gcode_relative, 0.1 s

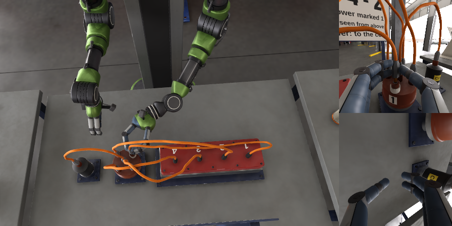R 395 -267 73, 46 -9 -89, 89 1 46, 26, tips 0 -22 145, 12 21 146, -12 21 147. L 515 -115 160, 91 -42 3, -42 -91 -8, 11, tips 0 15 144, 12 -13 145, -12 -13 145. Base. Camera 780 28 1040, -41 0 -91, 6 100 -3

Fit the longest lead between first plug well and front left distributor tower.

T2 G91 G1 X0.7 Y-0.7 Z-1.4 A0.0 B0.0 C0.0 S0.0
